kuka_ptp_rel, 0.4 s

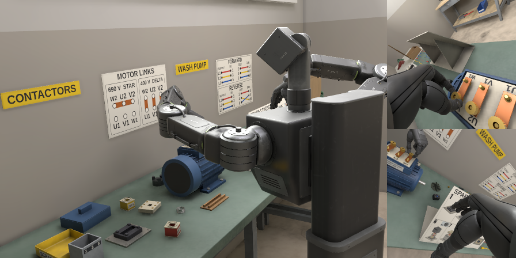R joints 170 74 -134 135 -84 81 -124, 382 -266 302, 0 0 -100, 100 0 0, 81, tips 13 -10 103, 18 89 104, 3 90 105, -11 90 102, -24 88 86. L joints 96 9 -86 44 123 -78 -61, 608 -15 199, 1 0 -100, 10 100 0, 6, tips 15 -26 105, 13 -52 105, 5 -38 52, -8 -34 48, -18 -34 43. Torso joints 642. Base. Camera -686 822 599, 82 -52 -23, -55 -84 -7

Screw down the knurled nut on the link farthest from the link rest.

R: PTP_REL {A1 0.04, A2 -0.04, A3 0.04, A4 0.06, A5 0.05, A6 0.02, A7 0.08}
L: PTP_REL {A1 1.46, A2 1.50, A3 -0.15, A4 3.08, A5 -0.57, A6 1.74, A7 5.07}
L: GRIP(11.1)
L: SET_thumb({thumb_x -0.1, thumb_y 4.7, thumb_z 0.3})
L: SET_index({index_x 0.0, index_y -3.3, index_z 0.0})
L: SET_ring({ring_x -0.4, ring_y -0.5, ring_z 1.3})
